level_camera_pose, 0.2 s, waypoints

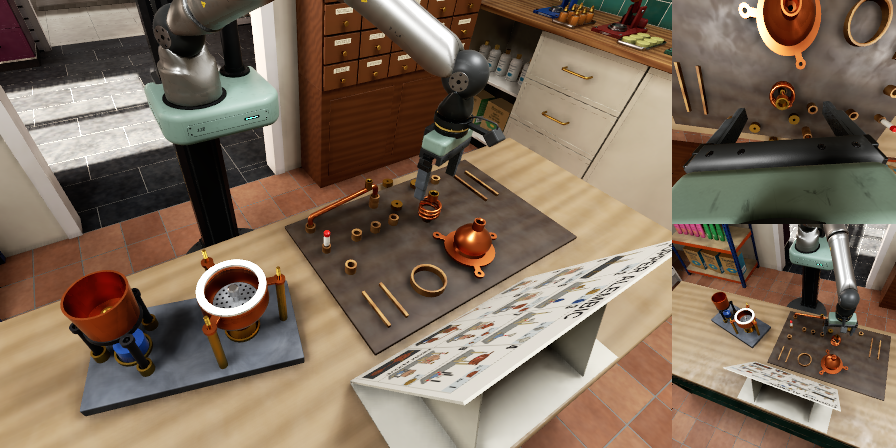R 228 468 628, 0 100 -1, -70 0 -72, 110. Base. Camera 588, 2 69 72, 100 -4 0
R557617407500600499430500428110 B500500500

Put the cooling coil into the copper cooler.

R557619407501600500430500428110
